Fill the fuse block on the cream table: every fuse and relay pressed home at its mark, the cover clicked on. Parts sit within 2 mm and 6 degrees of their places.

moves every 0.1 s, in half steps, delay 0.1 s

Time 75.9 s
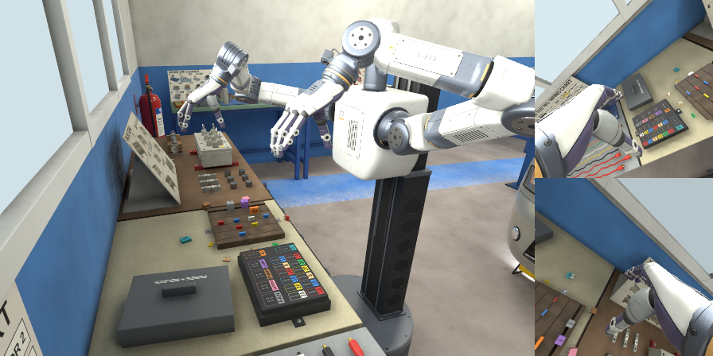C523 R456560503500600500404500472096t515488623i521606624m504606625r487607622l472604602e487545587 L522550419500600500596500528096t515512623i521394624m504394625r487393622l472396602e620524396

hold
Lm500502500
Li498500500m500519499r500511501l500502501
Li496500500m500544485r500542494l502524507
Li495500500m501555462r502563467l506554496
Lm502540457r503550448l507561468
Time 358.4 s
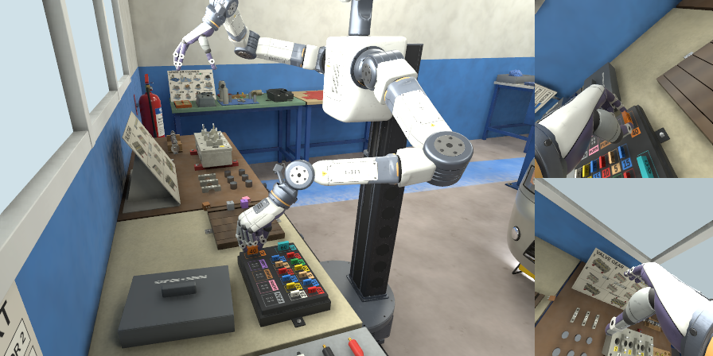C523 R445520549500600500402500482096t515488623i521606624m504606625r487607622l472604602e485505628 L494619430495600500596505528011t515470623i515433625m507455562r490457556l478458551e602561427

L504526499t505461481i509544477
L504526499
L502524499
hold
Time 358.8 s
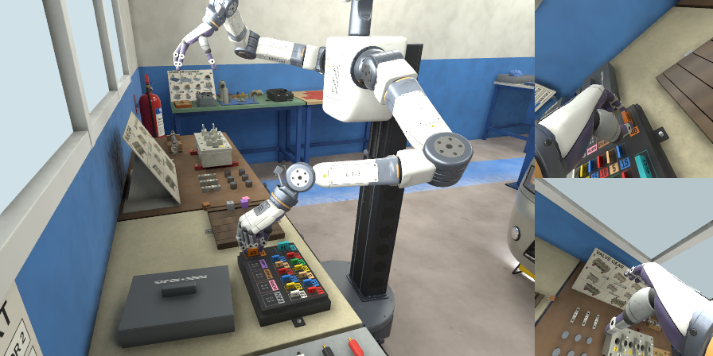C523 R445520549500600500402500482096t515488623i521606624m504606625r487607622l472604602e485505628 L495620430495600500596505528011t515469623i515433625m507455562r490457556l478458551e602561428

hold
hold
L500510498
L498502500
L496502499
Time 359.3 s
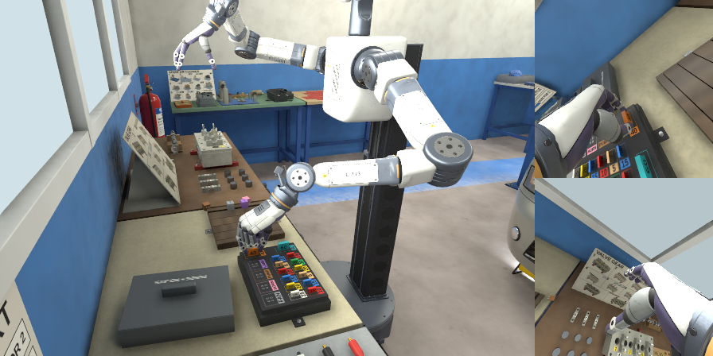C523 R445520549500600500402500482096t515488623i521606624m504606625r487607622l472604602e485505628 L495620430495600500596505528011t515469623i515433625m507455562r490457556l478458551e602561428

L498502500
hold
L498502500
hold
Lt502479493i504524492
Lt500499500i500500501
Lt500502500i500497500
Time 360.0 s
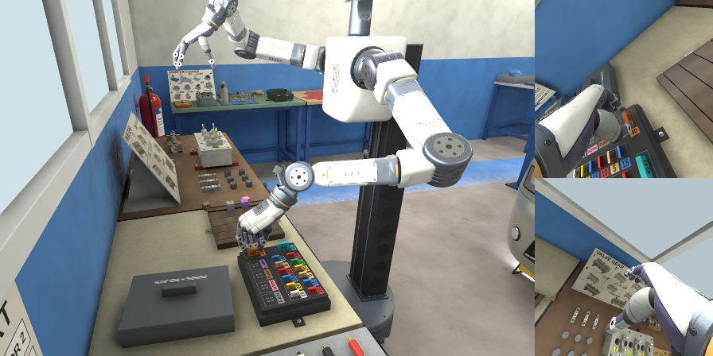C523 R445520548500600500402500482096t515488623i521606624m504606625r487607622l472604602e485505628 L494620430496600500596504528012t515471624i515433625m507455562r490457556l478458551e602561428

Lt500503500i500495500
Lt500506499i500495499m500501503r500501502l500500501
Lt500506500m500501507r500503504l501503503
Lt500504500i501500500m500501508r500501503l500501503
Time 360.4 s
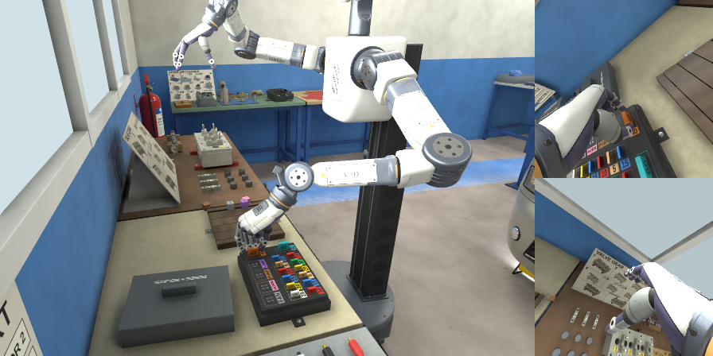C523 R445521548500600500402500482096t515488623i521606624m504606625r487607622l472604602e485505628 L494620430496600500596504528019t515476624i515428625m507456564r490458558l478458552e602561428

Lt500501501i500502500m500500506r500503504l501502505
L500490500m500500505r500502504l501501504
L501470502l501501504e501474486
L496456516r500500502e497474485
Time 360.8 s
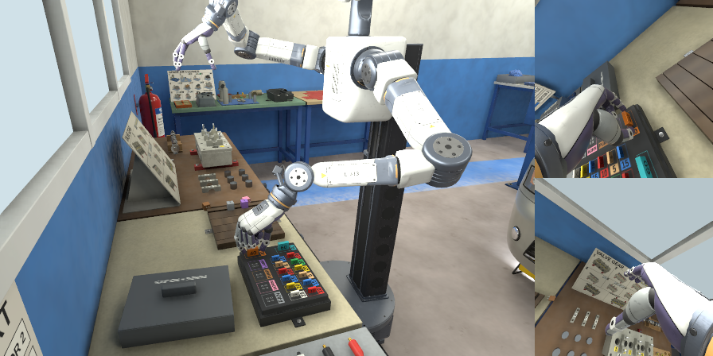C523 R445521548500600500402500482096t515488623i521606624m504606625r487607622l472604602e485505628 L494619430496600500596504528021t515478624i515429625m507457573r490461563l479461557e602559427

L489454536r500500502l500500502e489492493
L481466561500500498500r500499501e475524508
L473482586r500499501
L467494603500500498500t501495499i501503499r500499501
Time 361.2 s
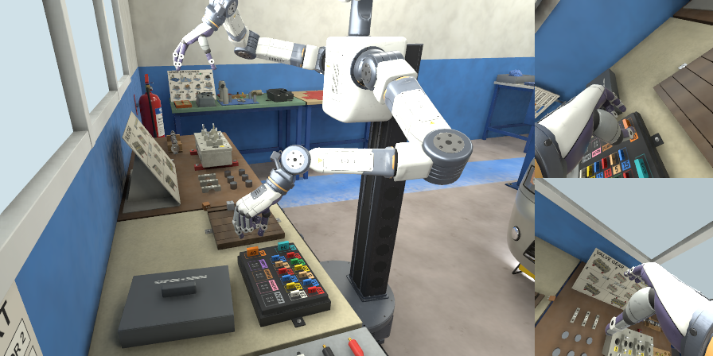C523 R445520548500600500402500482096t515488623i521606624m504606625r487607622l472604602e485505628 L492611439496600500596504528021t515478624i515429625m507457574r490460565l479461560e597563428

L465500613500498498500t501482496i502516496m500500499r500499499l500500498
L464500617t501494499i501505499m500500501r500500501l500500499
L463500619500500498500t501483495i502516496m500500498r500500498l500500498
L465500613499500498500t499508502i499493503m500500501r500500501l500500501
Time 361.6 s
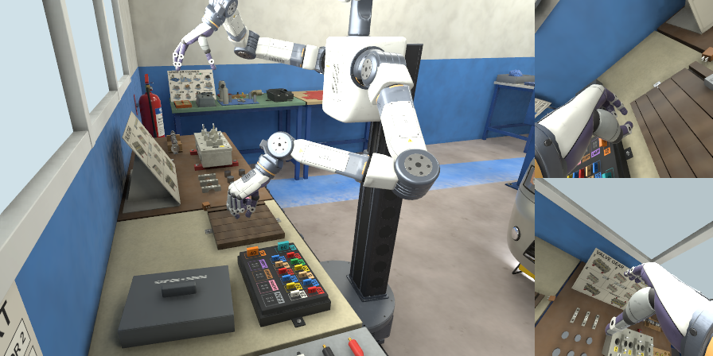C523 R445521548500600500402500482096t515488623i521606624m504606625r487607622l472604602e485505628 L485611462497600501596503529005t516467622i516438623m507457574r490460565l478461559e584578438

L468500606
L470502598500498498500
L474508584
L478518573500500498500
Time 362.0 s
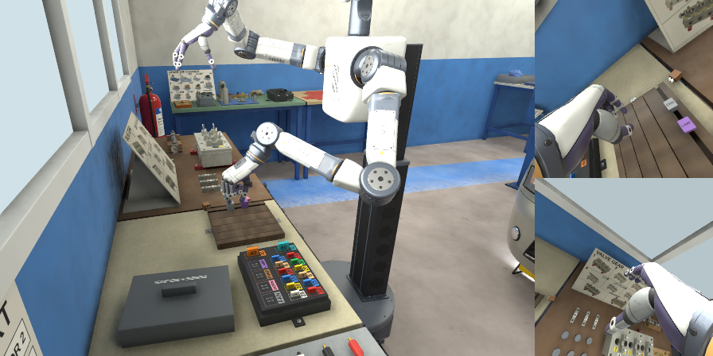C523 R445521548500600500402500482096t515488623i521606624m504606625r487607622l472604602e485505628 L479611484499600500595501530014t515474624i515432626m507457574r490460566l478461559e570587451

L484526560l501500500
L486528548
L490526535
L492520523500498500500e488506514
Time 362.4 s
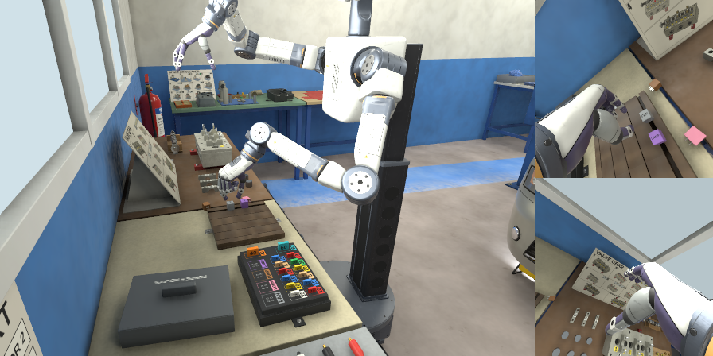C523 R445521548500600500402500482096t515488623i521606624m504606625r487607622l472604602e485505628 L475616496499600500595500530015t515475624i515432626m507457574r490460566l479461559e566591459

L497512512e493500504
L499504504e498500501
hold
hold
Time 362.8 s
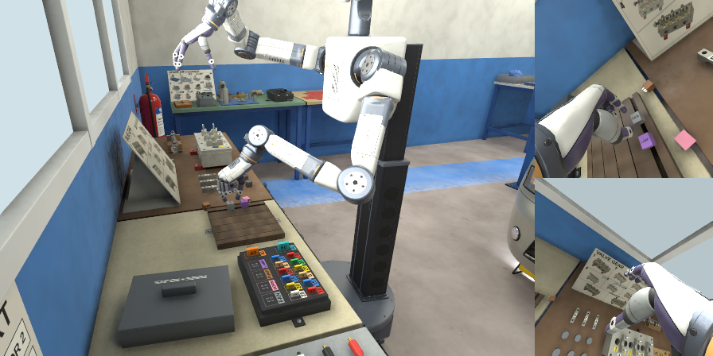C523 R445521548500600500402500482096t515488623i521606624m504606625r487607622l472604602e485505628 L475618498500600500595500531015t515475624i515432626m507457574r490460566l479461559e565591460

hold
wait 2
L496510509500502502500
L494520517499504506500
L494526517498504508500
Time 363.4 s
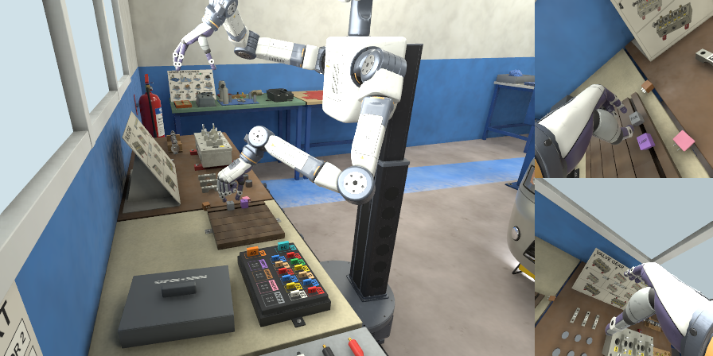C523 R445521548500600500402500482096t515488623i521606624m504606625r487607622l472604602e485505628 L474620500498600500596502529015t515475624i515432626m507457574r490460566l479461559e565592461

L498524510497502505500
L500522502
L500516500
hold
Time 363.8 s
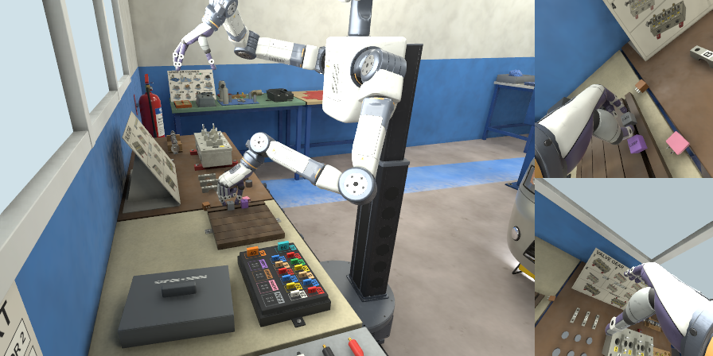C523 R445521548500600500402500482096t515488623i521606624m504606625r487607622l472604602e485505628 L473624501496600498596505529015t515475624i515432626m507457574r490460566l479461559e567593462

L500502500
hold
Lt500495500i500506500
hold
Lt500495500i500507500
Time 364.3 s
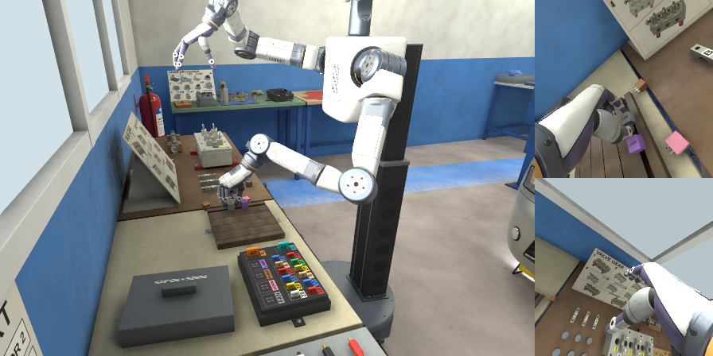C523 R445521548500600500402500482096t515488623i521606624m504606625r487607622l472604602e485505628 L473625501496600498596505529010t515472624i515436626m507457574r490460566l479461559e567593462

Lt501500500i500503499
Lt501494498i501508497m500500499r500500499l500500499
Lt501488496i502513495m500500497r500500497l500500497
Lt501483495i502515495
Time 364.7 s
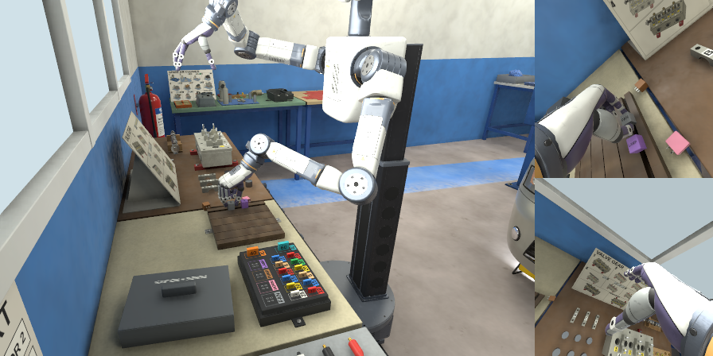C523 R445521548500600500402500482096t515488623i521606624m504606625r487607622l472604602e485505628 L473625501496600498596505529009t515472624i515439625m507457573r490460565l479461558e567593462

Lm500500497r500500497l501500497
Lm500500497r500500497l501499498
Lm500500497l501499498
Lm500500497r500500497l500500498
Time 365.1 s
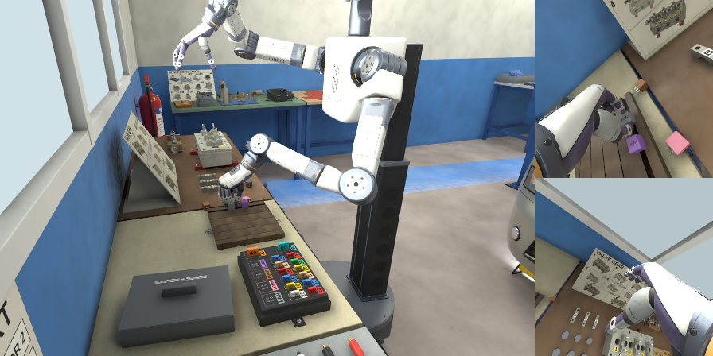C523 R445521548500600500402500482096t515488623i521606624m504606625r487607622l472604602e485505628 L473625501496600498596505529008t515471624i515439625m507456569r490460561l479460555e567593462

hold
Lm500500497r500499497l500500498
L500498500
L500484500m500500497r499499498l500499498
L500468500
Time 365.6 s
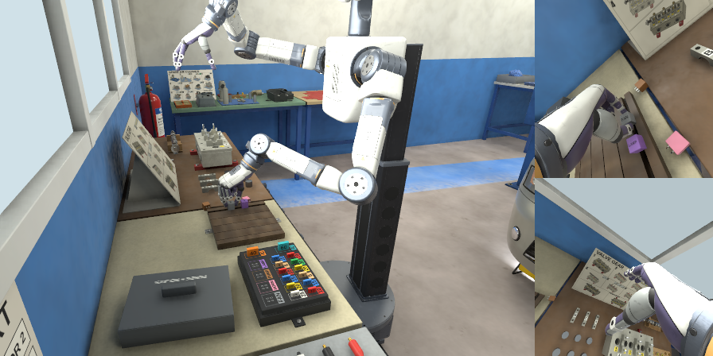C523 R445521548500600500402500482096t515488623i521606624m504606625r487607622l472604602e485505628 L473624501496600498596505529008t515471624i515439625m507456565r490459558l479460552e567593462

L501450496
L503442488m500499498r500499499l500499499
L511442464
L518450434
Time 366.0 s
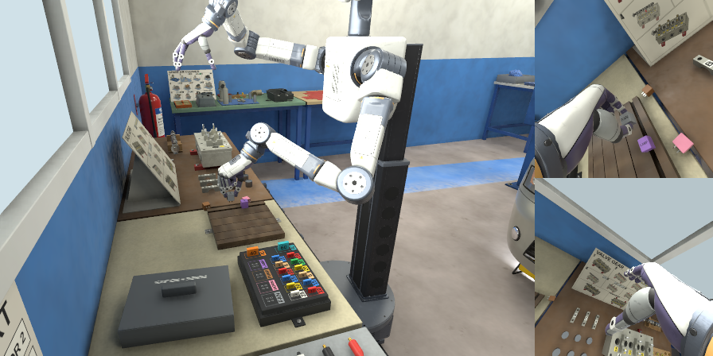C523 R445521548500600500402500482096t515488623i521606624m504606625r487607622l472604602e485505628 L474612497495600498596505529009t515471624i515439625m507455563r490458556l478459551e565591459

L526470408e546464429
L533488389502502500500e565456419
L535500381e576450422
L535500381e577446430
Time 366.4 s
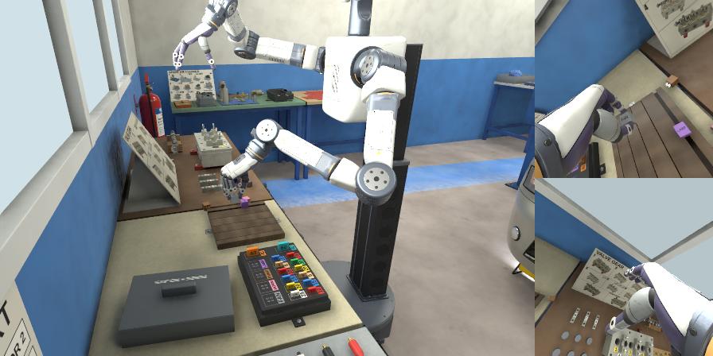C523 R445521548500600500402500482096t515488623i521606624m504606625r487607622l472604602e485505628 L480609476495600499596505528009t515471624i515439625m507455563r490458556l478459551e577582443

L535500381e575438436
L535500381e572432439
L535500381e566426446
L535500381e563422451
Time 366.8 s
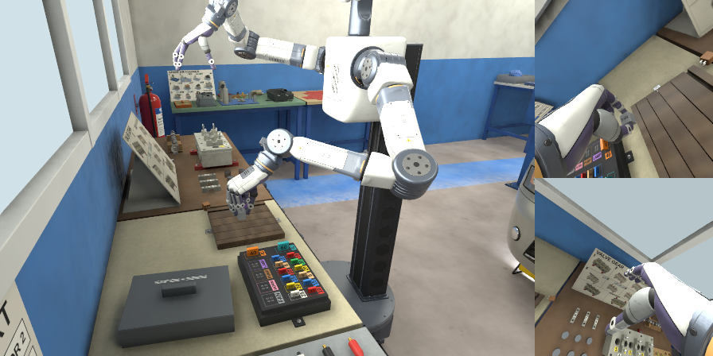C523 R445521548500600500402500482096t515488623i521606624m504606625r487607622l472604602e485505628 L487609451495600499596505528009t515471624i515439625m507455563r490458556l478459551e592568431

L535500381500498502500e557418458
L535500381
L534500383
L534500383
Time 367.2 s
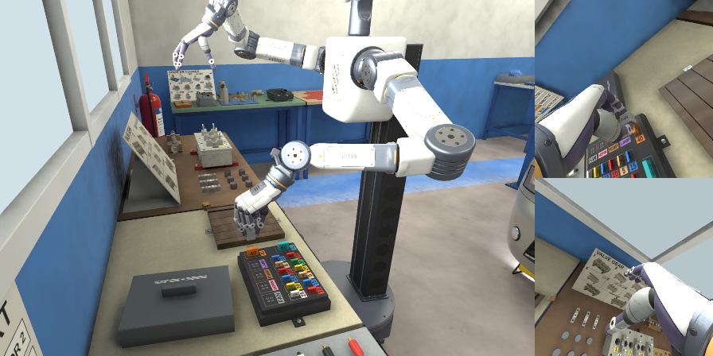C523 R445521548500600500402500482096t515488623i521606624m504606625r487607622l472604602e485505628 L494609426495600499596506528009t515471624i515439625m507455563r490458556l478459551e602551423

L531500390
L530500394
L527500406
L524500417
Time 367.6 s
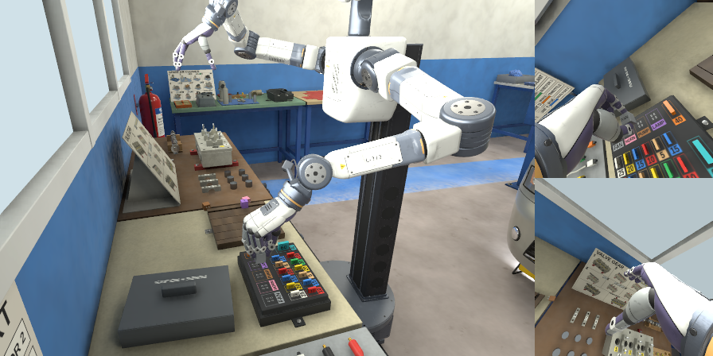C523 R445521548500600500402500482096t515488623i521606624m504606625r487607622l472604602e485505628 L500609405495600499596506528009t515471624i515439625m507455563r490458556l478459551e605538419

L522504427
L518512441
L512522458
L508530473
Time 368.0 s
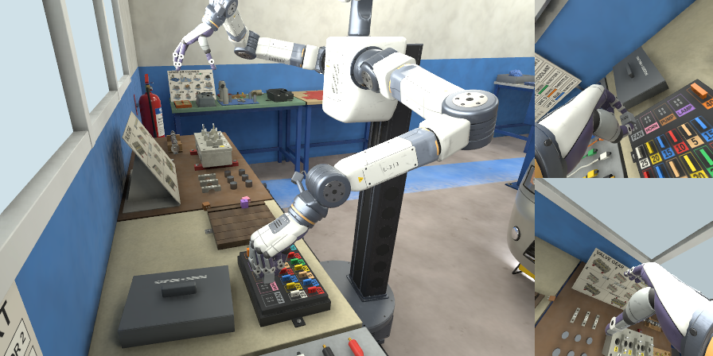C523 R445521548500600500402500482096t515488623i521606624m504606625r487607622l472604602e485505628 L504611392495600499596505528009t515471624i515439625m507455563r490458556l478459551e604537419

L503528488
L500522498
L500512500
L502506500
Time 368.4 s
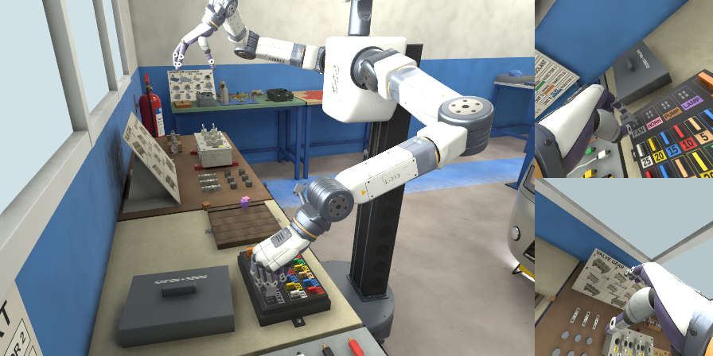C523 R445521548500600500402500482096t515488623i521606624m504606625r487607622l472604602e485505628 L504616391495600499596505528009t515471624i515439625m507455563r490458556l478459551e604540420

hold
hold
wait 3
L498506500500500498500t503474490i505524490m499500501l500500501
L498512500503498495500t505461481i508536480
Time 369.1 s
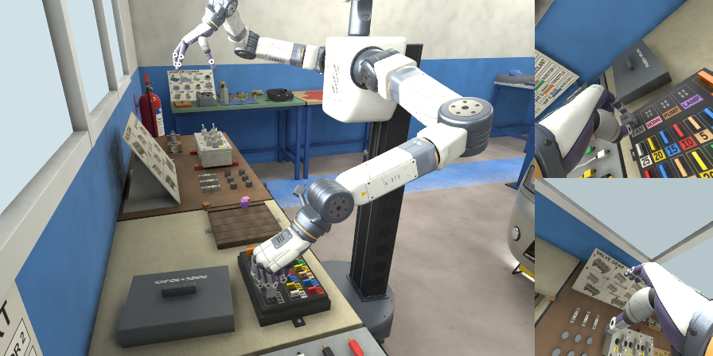C523 R445521548500600500402500482096t515488623i521606624m504606625r487607622l472604602e485505628 L504616391495600499596505528009t515471624i515439625m507455563r490458556l478459551e603541420

L498514500t505459479i508539478r500499500
L500512498t505459479i508540477
L502512500i509540477l501500499
L504512501m500500499
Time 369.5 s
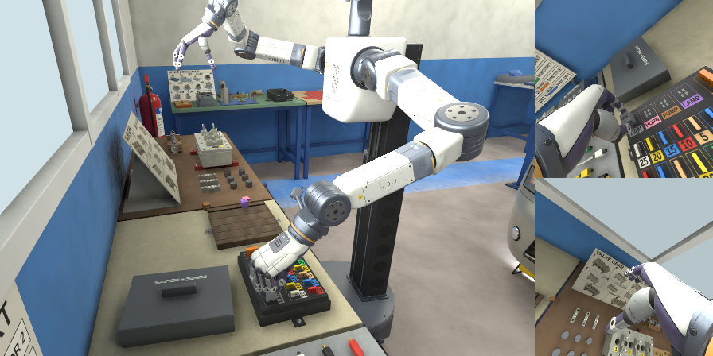C523 R445521548500600500402500482096t515488623i521606624m504606625r487607622l472604602e485505628 L504618390497600500596503529007t515468623i516438625m506455563r490457556l478459552e602543420

L504516501
L504520499
L504524499
L504526499
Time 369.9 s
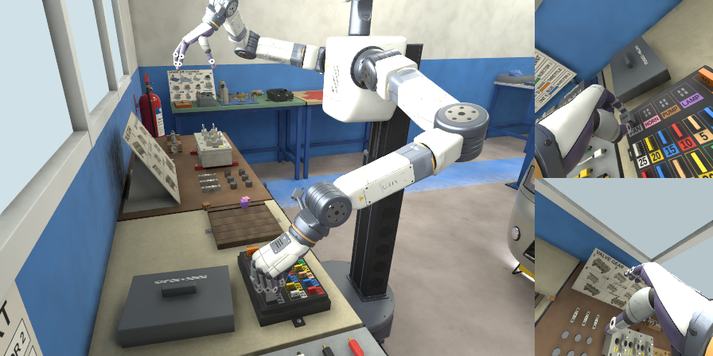C523 R445520549500600500402500482096t515488623i521606624m504606625r487607622l472604602e485505628 L504619391496600500596504529007t515468623i515438625m506455562r490457556l479459551e603544420

L504530499
L504530499
hold
L504524499
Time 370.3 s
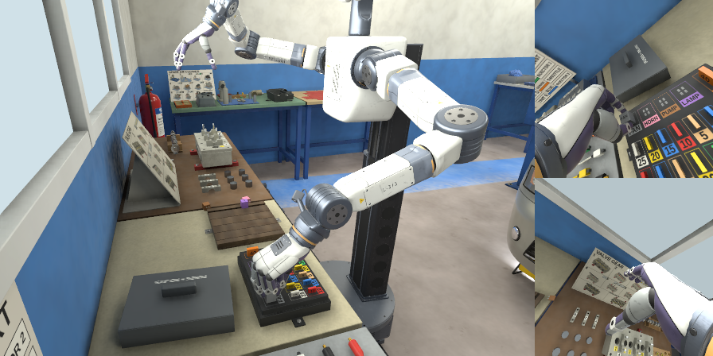C523 R445520549500600500402500482096t515488623i521606624m504606625r487607622l472604602e485505628 L504620391496600500596504529007t515468623i515438625m506455562r490457556l479459551e602545421

hold
hold
L500512498
L498504500
L498504500
